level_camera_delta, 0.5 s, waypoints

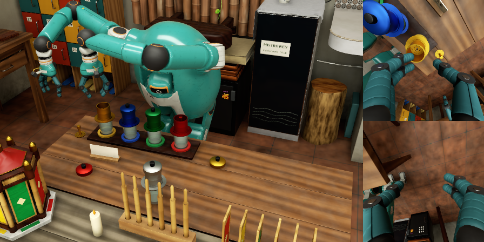R -629 851 1601, -1 100 -1, -82 0 57, 78, tips 0 -48 146, 12 47 147, -12 47 147. L -365 744 1376, 0 100 1, -92 0 -39, 36, tips 0 27 146, 12 -26 146, -12 -26 147. Base. Camera 1723, -1 54 84, 100 2 0

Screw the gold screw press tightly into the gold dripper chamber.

R500500500500500500501t500500500i500500500m500500500 L413574516499473501501t500500500i500500500m500500500 B500500500
